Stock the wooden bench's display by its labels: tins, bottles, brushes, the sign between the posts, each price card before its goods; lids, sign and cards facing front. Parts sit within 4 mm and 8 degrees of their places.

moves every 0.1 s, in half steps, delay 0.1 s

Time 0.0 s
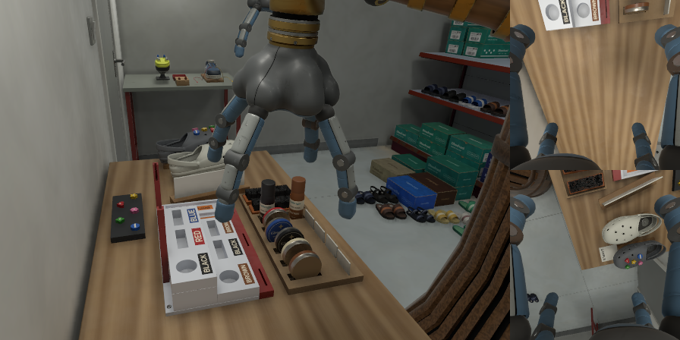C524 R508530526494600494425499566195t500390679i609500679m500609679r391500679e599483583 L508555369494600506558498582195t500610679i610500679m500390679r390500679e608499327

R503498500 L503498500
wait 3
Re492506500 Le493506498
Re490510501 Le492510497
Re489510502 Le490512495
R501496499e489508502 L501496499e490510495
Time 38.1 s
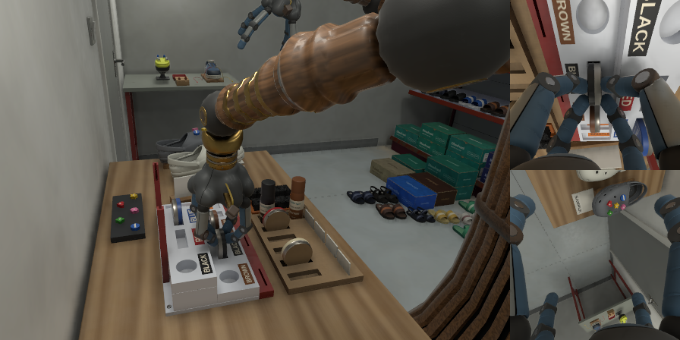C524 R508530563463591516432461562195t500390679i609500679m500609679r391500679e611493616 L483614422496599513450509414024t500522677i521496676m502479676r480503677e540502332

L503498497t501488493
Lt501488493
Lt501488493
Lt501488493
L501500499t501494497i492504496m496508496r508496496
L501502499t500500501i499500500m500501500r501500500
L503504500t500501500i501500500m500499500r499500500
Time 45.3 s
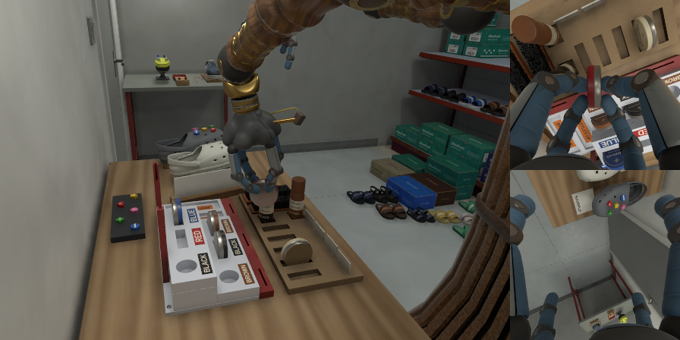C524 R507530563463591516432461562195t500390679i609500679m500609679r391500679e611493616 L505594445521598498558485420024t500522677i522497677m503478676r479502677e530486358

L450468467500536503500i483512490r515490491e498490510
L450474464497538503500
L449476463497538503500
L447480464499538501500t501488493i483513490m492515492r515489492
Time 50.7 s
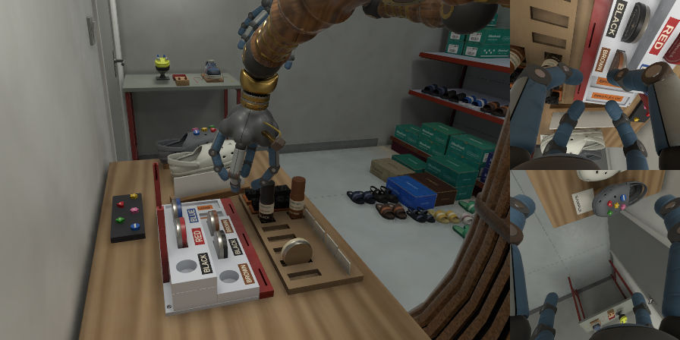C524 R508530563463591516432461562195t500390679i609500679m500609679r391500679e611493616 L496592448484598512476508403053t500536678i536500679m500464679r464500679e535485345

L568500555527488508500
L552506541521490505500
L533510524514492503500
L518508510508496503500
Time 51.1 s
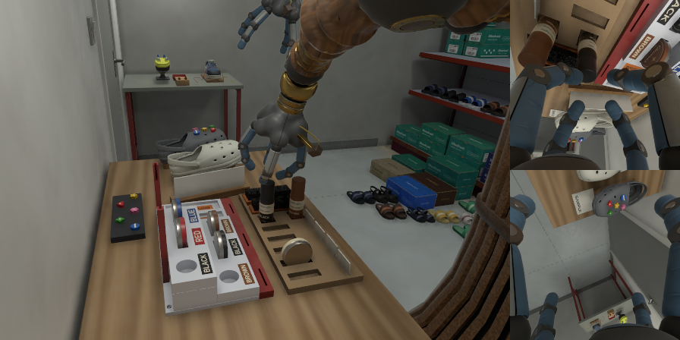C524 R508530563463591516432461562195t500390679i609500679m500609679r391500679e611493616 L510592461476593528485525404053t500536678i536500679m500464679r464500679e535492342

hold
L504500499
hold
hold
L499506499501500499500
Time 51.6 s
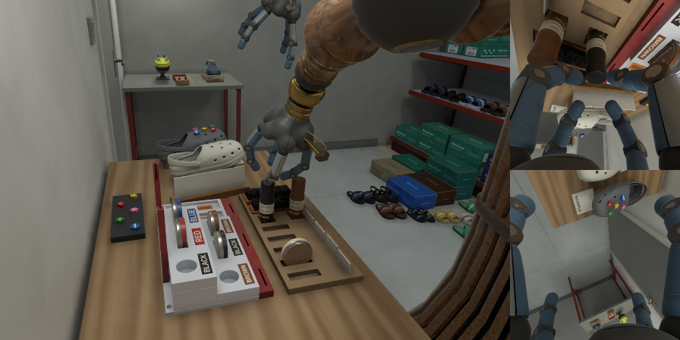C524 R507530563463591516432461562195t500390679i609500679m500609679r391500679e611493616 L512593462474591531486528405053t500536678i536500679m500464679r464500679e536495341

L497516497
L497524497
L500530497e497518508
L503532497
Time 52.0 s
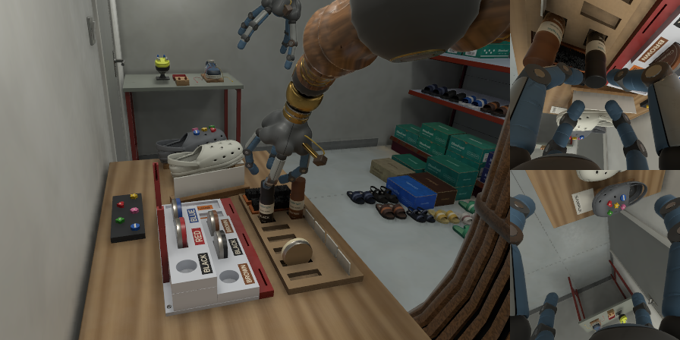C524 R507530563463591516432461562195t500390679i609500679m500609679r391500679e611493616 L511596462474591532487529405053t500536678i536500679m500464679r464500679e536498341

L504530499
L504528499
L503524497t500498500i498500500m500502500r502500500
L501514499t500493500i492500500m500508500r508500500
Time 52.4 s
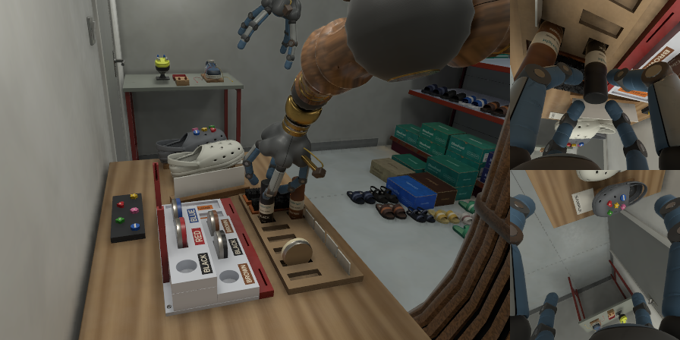C524 R508530563463591516432461562195t500390679i609500679m500609679r391500679e611493616 L511604462475591532487529405053t500536678i536500679m500464679r464500679e535503342

L501508499t500489500i488500500m500511500r511500500
Lt500499500i498500499m500501499r501500499
Lt500496498i492500497m500507497r507500497
Lt500492496i487500494m500513494r513500494
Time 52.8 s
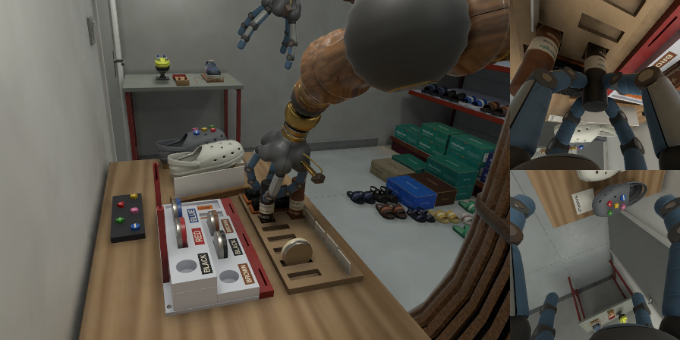C524 R507530563463591516432461562195t500390679i609500679m500609679r391500679e611493616 L511606462474591532487529405037t500528679i528500679m500471679r471500679e536505342

Lt500487495i483500493m500518493r518500493
Li484500493
Lr516499493
hold
hold
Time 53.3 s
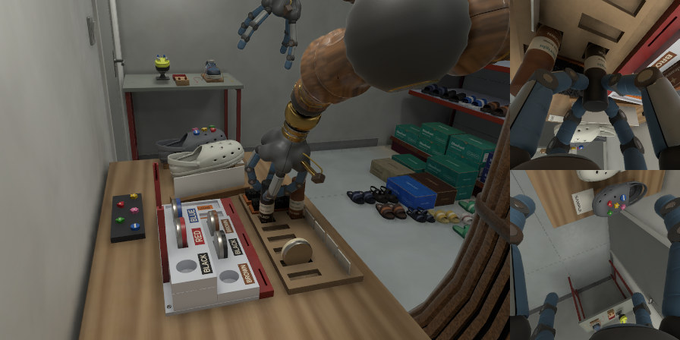C524 R508530563463591516432461562195t500390679i609500679m500609679r391500679e611493616 L511606462474591532487529405032t500526677i526500678m500474677r474501678e536505342

L501484499
L500466497
L496448487497492500500e499458499
L488438473493482501500
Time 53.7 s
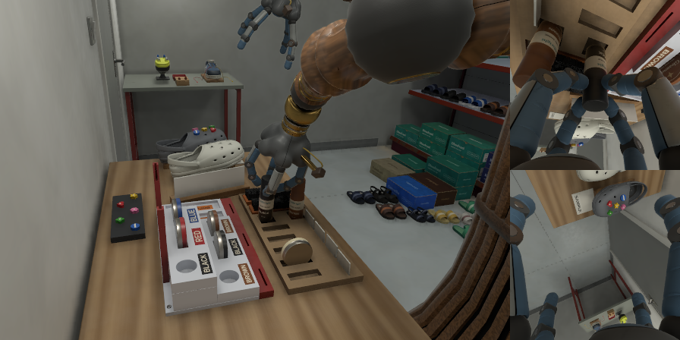C524 R507530563463591516432461562195t500390679i609500679m500609679r391500679e611493616 L511601462474591531487529405032t500526678i526500678m500474677r474501678e536503342

L475440452489476505500
L463448434487470509500
L455456419490468510500e514458476
L451464412494468508500e520464465
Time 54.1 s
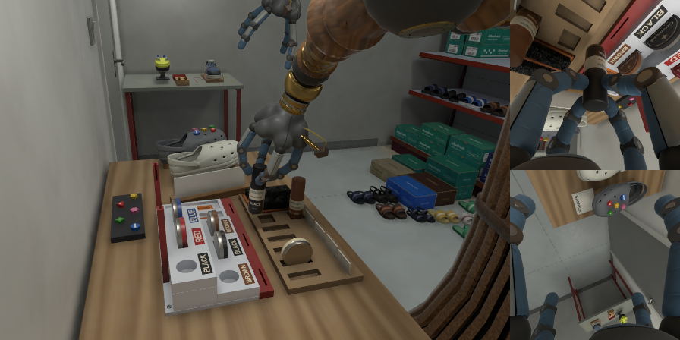C524 R508530563463591516432461562195t500390679i609500679m500609679r391500679e611493616 L504589450465592518506521402032t500526678i526500678m500474677r474501678e537492339

L448472409501470504500e530480444
L448478409507472499500e538494435
L448480406510474496500e542498433
L446482408511474498500e542498439
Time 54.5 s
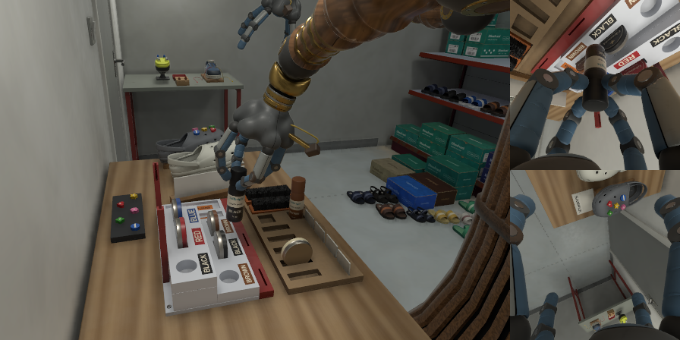C524 R507530563463591516432461562195t500390679i609500679m500609679r391500679e611493616 L492584430461591511527523407032t500526678i526500678m500474677r474501678e543487328

L446484408510472496500e537504449
L446488408507472493500e534504454
L446492408504472493500e525502468
L449498411500472494500e513500485
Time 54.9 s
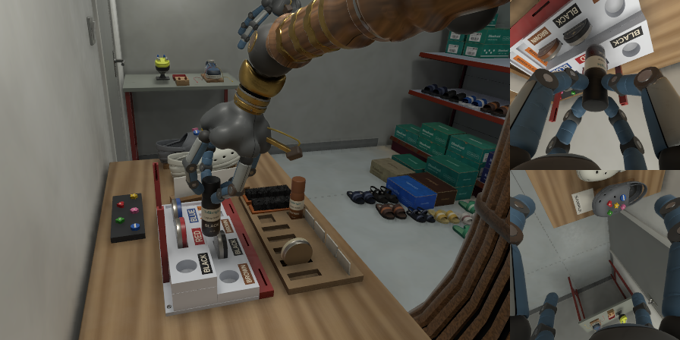C524 R508530563463591516432461562195t500390679i609500679m500609679r391500679e611493616 L479581409463592510547528416032t500526678i526500678m500475677r474501678e553486315

L457506425497474497500e506506492
L468516445497480500500e499508501
L484522468497488500500
L498520489499494501500
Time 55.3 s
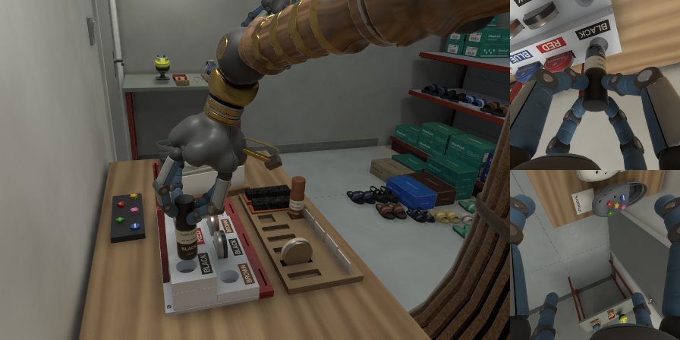C524 R508530563463591516432461562195t500390679i609500679m500609679r391500679e611493616 L470584395464593503562526425032t500526678i526500678m500475677r474501678e555487312

L503510497
hold
hold
L501504499
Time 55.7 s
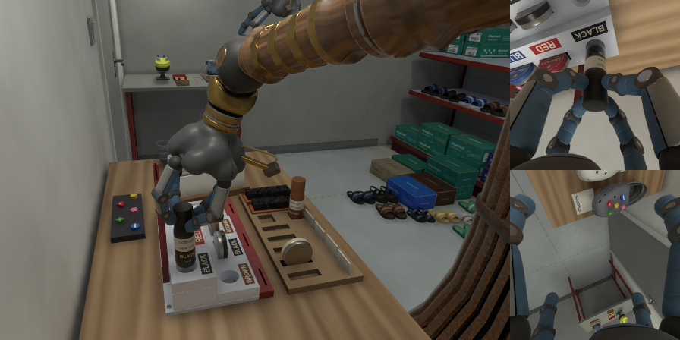C524 R508530563463591516432461562195t500390679i609500679m500609679r391500679e611493616 L470586394464593502563526426032t500526678i526500678m500475677r474501678e555489312

L503510497500500497500
L503516497
L501518499
L503520500
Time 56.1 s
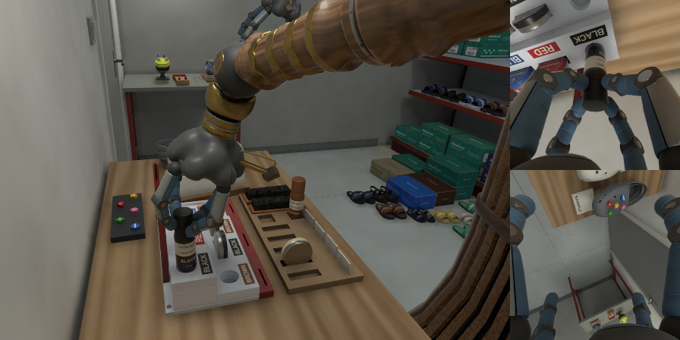C524 R507530563463591516432461562195t500390679i609500679m500609679r391500679e611493616 L470589394465594502563525426032t500526678i526500678m500475677r474501678e554490312

L504518499
L503514497
L501510499
L503506500
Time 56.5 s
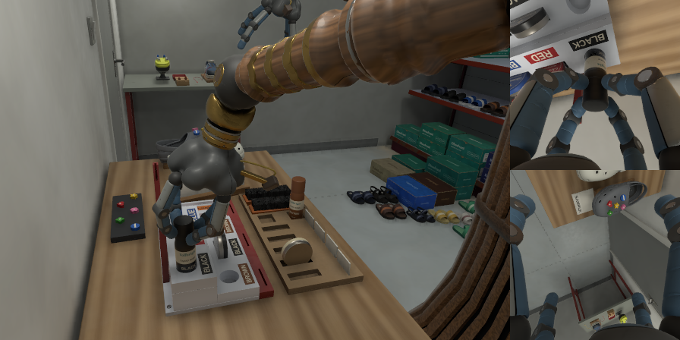C524 R508530563463591516432461562195t500390679i609500679m500609679r391500679e611493616 L470593394465594502563525426032t500526678i526500678m500475677r474501678e554493313

hold
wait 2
L503500497t500495498i492500496m500507497r508499496
Lt500499500i499500500m500501500r501500500
Lt500501500i501500500m500499500r499500500
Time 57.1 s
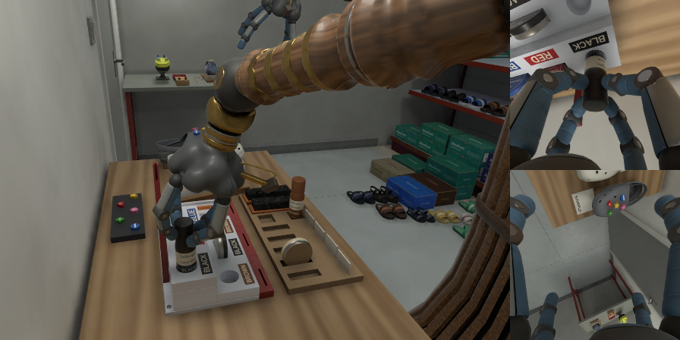C524 R508530563463591516432461562195t500390679i609500679m500609679r391500679e611493616 L470594394465594502563525426032t500526678i526500678m501474677r474501678e554494313

L501500499t500502500i502500500m500498500r499500500
Lt500502499i502500499m500498499r498500499
L501498499t500503500i503500500m500497500r498500500
L501486499t500506500i508500500m500493500r493500500e499490501
L501470499t500506501i507500501m500493501e500482500
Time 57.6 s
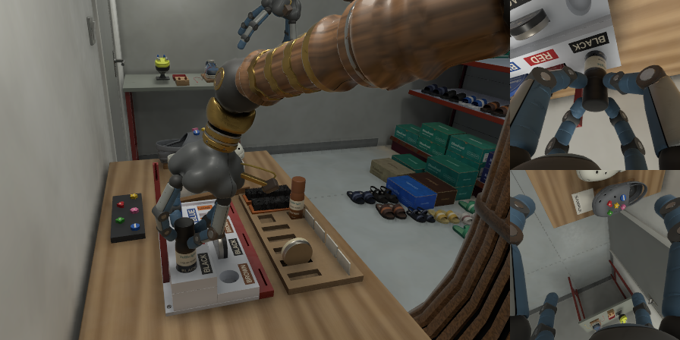C524 R507530563463591516432461562195t500390679i609500679m500609679r391500679e611493616 L470594394465594502563525426038t500530678i529500678m501472677r471501678e554494313

L504456499r494499501e500472503
L508452503500502500500
L516454518503506500500t500501500m500498501
L531466534503510500500i501500500
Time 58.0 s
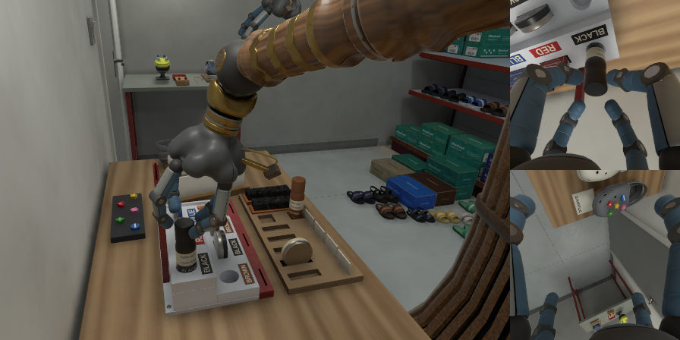C524 R508530563463591516432461562195t500390679i609500679m500609679r391500679e611494616 L471586395465594502562525426050t500535679i535500679m501465678r465500679e555488312

L549482553503514503500
L561492569504516504500e493500507
L567500574504518504500e487500515
L567504577503518506500
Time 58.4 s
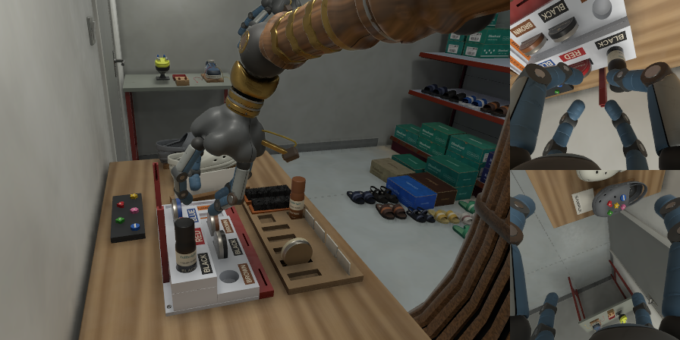C524 R507530563463591516432461562195t500390679i609500679m500609679r391500679e611493616 L480581406464593508554528421052t500536678i536500679m501464679r464500679e555486312

L567506577500518506500
L567506577496518504500
L567508577494516503500e460504551
L568510576493516501500e457500559
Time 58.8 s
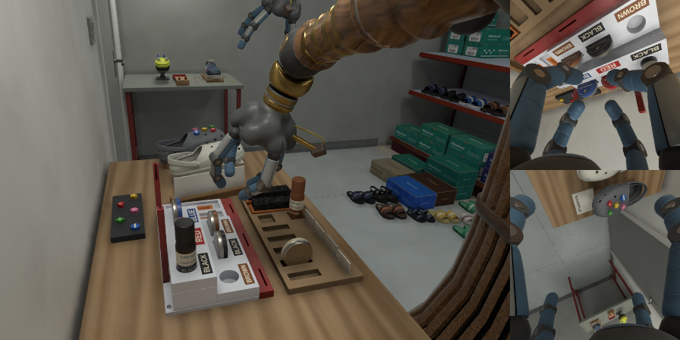C524 R508530563463591516432461562195t500390679i609500679m500609679r391500679e611493616 L494582424461591512542529414052t500536678i536500679m501464679r464500679e549488319

L568512576494518500500e458508567
L567512577494518500500e460512565
L567512574497516500500e462512568
L565512576499518499500
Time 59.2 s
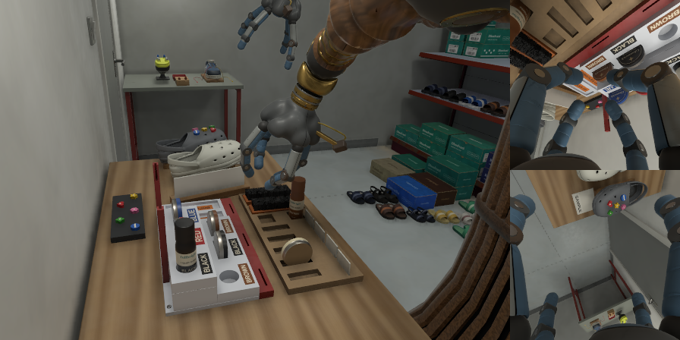C524 R508530563463591516432461562195t500390679i609500679m500609679r391500679e611493616 L509585441462592513530525408052t500536678i536500679m501464679r464500679e540489333

L565514576502518496500
L564516571506518495500
L557516564507518496500e483530546
L551518554506516497500e483522543
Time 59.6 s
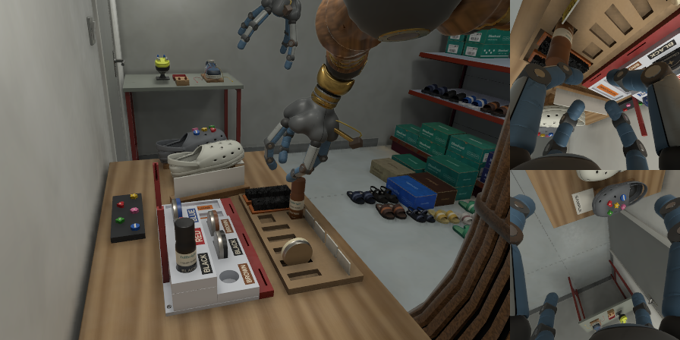C524 R507530563463591516432461562195t500390679i609500679m500609679r391500679e611493616 L523588458466592518518525405052t500536678i536500679m501464679r464500679e534494346

L536516538504512499500
L522514521503506500500
hold
hold
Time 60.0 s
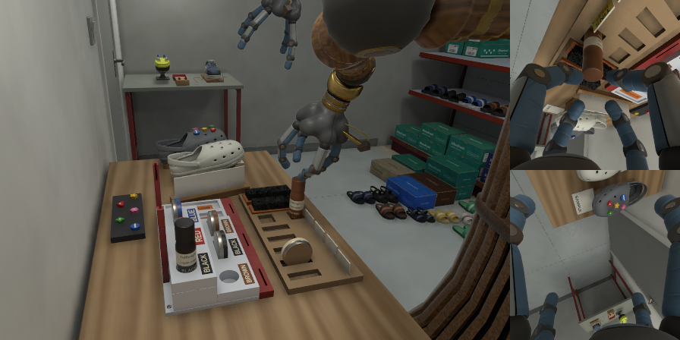C524 R508530563463591516432461562195t500390679i609500679m500609679r391500679e611493616 L531592468468592523510528404052t500536678i536500679m501464679r464500679e531499354

L501498499
hold
L503500497
L503508497500502500500
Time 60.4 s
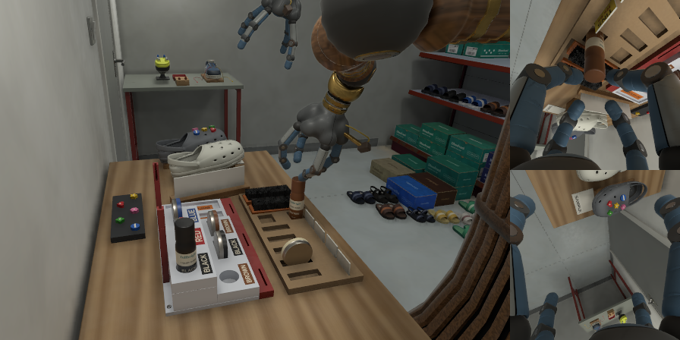C524 R508530563463591516432461562195t500390679i609500679m500609679r391500679e611493616 L531593468468592524510528405052t500536678i536500679m501464679r464500679e531499354

L504516499
L504524499
L504528499
L501530499
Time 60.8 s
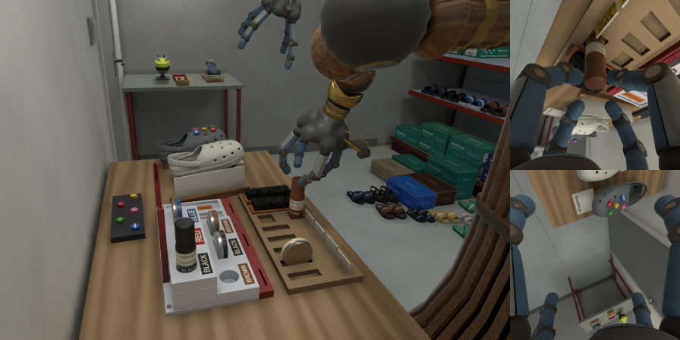C524 R508530563463591516432461562195t500390679i609500679m500609679r391500679e611493616 L532597468469592524509528404052t500536678i536500679m501464679r464500679e531502354

L501530499
L503530497e500516506
L503524497t500498500i498500500m499503500r503500500
L501514499t500492500i492500500m499508500r508500500
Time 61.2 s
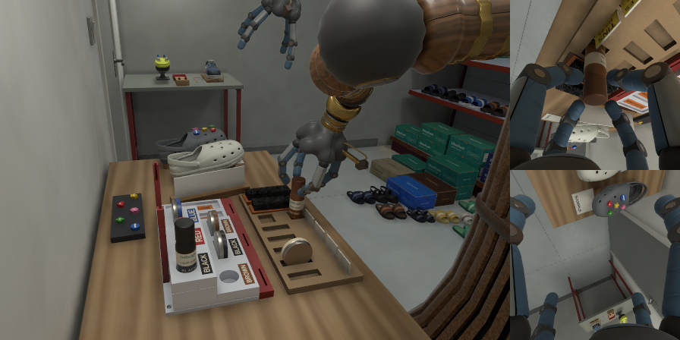C524 R507530563463591516432461562195t500390679i609500679m500609679r391500679e611493616 L532604468469592524509528404052t500536678i536500679m500464679r464500679e531506355

L503508497t500489500i488500500m500512500r511500500
Lt500498500i496500499m500504499r504500499
Lt500494498i490500496m500510496r510500496
Lt500492496i487500493m500514493r514500493
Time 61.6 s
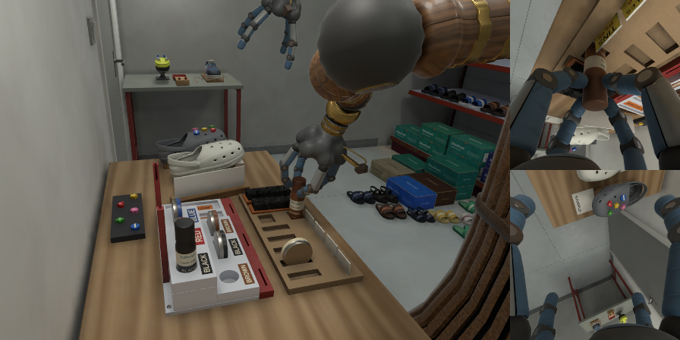C524 R508530563463591516432461562195t500390679i609500679m500609679r391500679e611493616 L532606468469592524509528404037t500528679i528500678m500472679r472500679e531508355

Lt500489495i484500493m500517492r517500492
Lt500494497i491500496m500509496r510500496
hold
hold
L501486499
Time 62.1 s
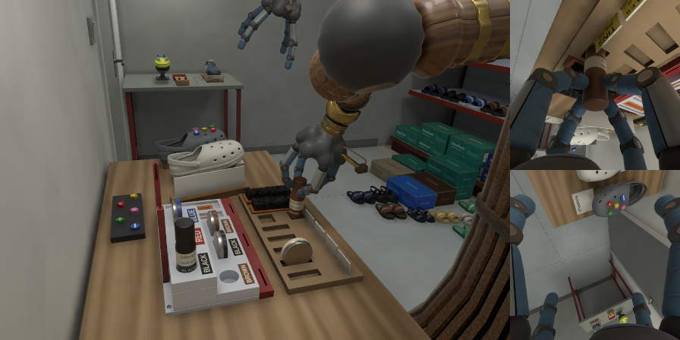C524 R507530563463591516432461562195t500390679i609500679m500609679r391500679e611493616 L532606468469592524509528404032t500527678i526500677m500475677r474500678e531508355

L500472497
L496468487499498501500
L488470473499494501500t500493497i490499495m499509496r510499495
L472474450499486501500t500492496i488499494m499511494r512499494e511474462
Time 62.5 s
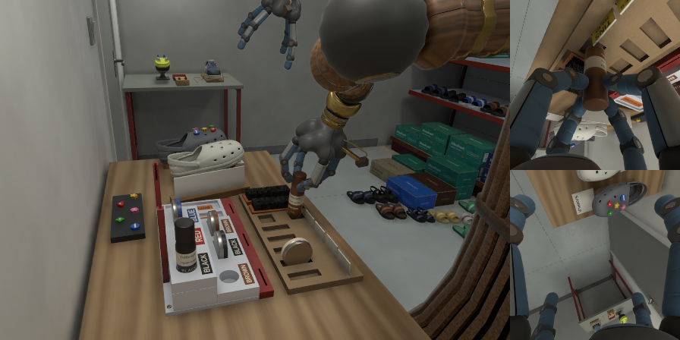C524 R507530563463591516432461562195t500390679i609500679m500609679r391500679e611493616 L531600467468592523510527404032t500527678i526500677m500475677r474500678e531505354

L459478426496480501500t500491495i486499493m499513493r514499493e516466452
L450482415494480503500m499514493
L449484411497480503500
L448488409501478501500i486500493e535486420
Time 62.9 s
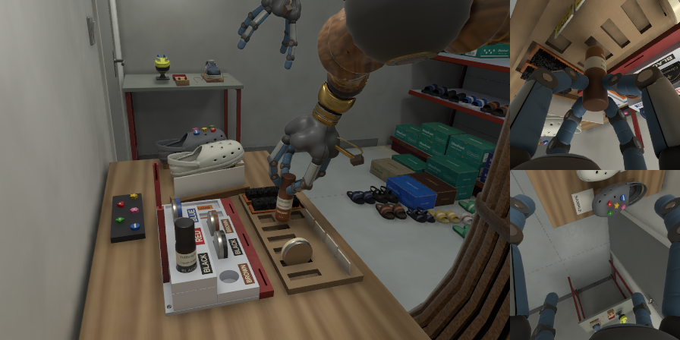C524 R507530563463591516432461562195t500390679i609500679m500609679r391500679e611493616 L521596450464592516523525406032t500526677i526500677m500475677r475500677e535498343

L446488408506480500500e544484421
L446488408507480499500e548484420
L448488409507480499500e551490422
L448490409504480496500e546486435
